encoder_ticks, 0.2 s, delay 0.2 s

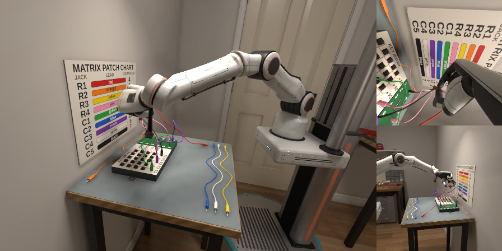R joints -33 59 50 138 -96 -109, 790 167 187, -6 -85 -52, 99 -13 9, 0, tips 25 53 154, 26 77 156, 9 64 89, -14 60 80, -31 59 73. Torso joints 516. Base. Camera 587 861 413, 0 -94 -34, -100 -3 9
1678,2719,2622,3623,954,805,0,25,53,154,26,77,156,9,64,89,-14,60,80,-31,59,73,516,0,0,2048

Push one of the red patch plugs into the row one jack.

1694,2815,2523,3640,934,771,0,29,76,141,31,55,141,9,64,89,-14,61,79,-30,59,73,516,0,0,2048
